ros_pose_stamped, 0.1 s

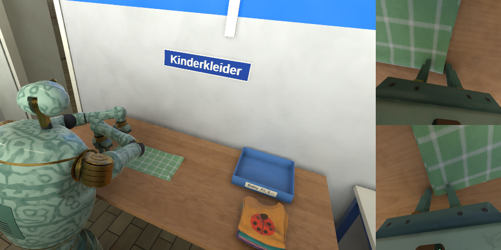R 435 81 814, 1 -7 -100, -1 -100 7, 36. L 616 84 814, 0 -9 -100, 2 100 -9, 36. Base. Camera -312 -745 1665, 80 32 -51, 41 -91 6
right_pose: {position: {x: 0.4350, y: 0.0808, z: 0.8140}, orientation: {x: 0.999, y: -0.004, z: 0.005, w: 0.036}}
right_gripper: {position: 0.0360}
left_pose: {position: {x: 0.6160, y: 0.0843, z: 0.8144}, orientation: {x: -0.009, y: -0.999, z: 0.044, w: 0.002}}
left_gripper: {position: 0.0364}
base: {forward: 0.0000, left: 0.0000, turn_left: 0.000}

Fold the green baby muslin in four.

right_pose: {position: {x: 0.4346, y: 0.0757, z: 0.8105}, orientation: {x: 0.999, y: -0.004, z: 0.006, w: 0.043}}
right_gripper: {position: 0.0272}
left_pose: {position: {x: 0.6161, y: 0.0800, z: 0.8118}, orientation: {x: -0.010, y: -0.999, z: 0.046, w: -0.002}}
left_gripper: {position: 0.0275}
base: {forward: 0.0000, left: 0.0001, turn_left: 0.000}
